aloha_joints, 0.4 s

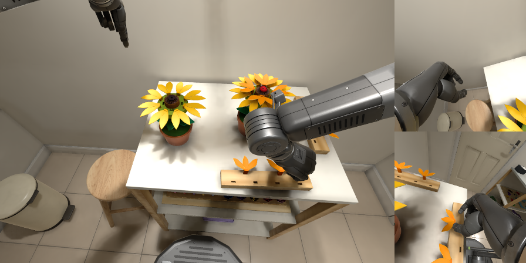R joints 113 27 -127 126 87 -97 -157, 360 -218 900, 28 -6 -96, -22 -97 0, 16, tips 14 25 124, 15 69 126, 6 43 75, -10 40 66, -22 39 59. L joints 120 39 -108 80 78 -74 63, 622 263 1094, 0 0 -100, -94 -35 0, 8, tips 15 -31 125, 16 -63 126, 7 -44 74, -10 -41 66, -21 -39 59. Torso joints 276. Base. Head 5 49. Camera 96 7 1358, 61 5 -79, 8 -100 0
[2.092, 0.675, -1.893, 1.394, 1.361, -1.288, 1.098, 0.08, 0.015, -0.031, 0.125, 0.016, -0.063, 0.126, 0.007, -0.044, 0.074, -0.010, -0.041, 0.066, -0.021, -0.039, 0.059, 1.980, 0.465, -2.221, 2.204, 1.513, -1.696, -2.740, 0.17, 0.014, 0.025, 0.124, 0.015, 0.069, 0.126, 0.006, 0.043, 0.075, -0.010, 0.040, 0.066, -0.022, 0.039, 0.059, 0.276, 0.000, 0.000, 0.000, 0.082, 0.861]

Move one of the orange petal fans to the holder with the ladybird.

[2.091, 0.675, -1.893, 1.394, 1.361, -1.287, 1.098, 0.08, 0.015, -0.031, 0.125, 0.015, -0.063, 0.126, 0.007, -0.044, 0.073, -0.010, -0.041, 0.065, -0.021, -0.039, 0.059, 1.939, 0.505, -2.303, 2.304, 1.264, -1.654, -2.827, 0.17, 0.015, 0.025, 0.124, 0.015, 0.069, 0.126, 0.006, 0.043, 0.075, -0.010, 0.040, 0.066, -0.021, 0.039, 0.059, 0.276, 0.000, 0.000, 0.000, 0.082, 0.861]
